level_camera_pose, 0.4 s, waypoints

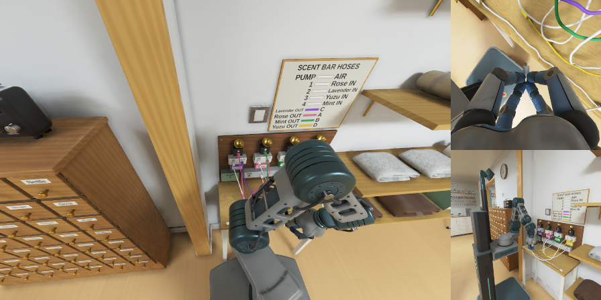R 292 687 283, -25 94 25, 97 25 4, 5, tips 0 -14 156, 15 0 157, 0 10 158, -10 0 159. Base. Camera 811, 0 66 75, 100 0 0
R573672321475594525597525504005t500500500i500500500m500500500r500500500 B500500500

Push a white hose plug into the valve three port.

R588661328483592534593527475000t500529480i459500466m500455460r546500458
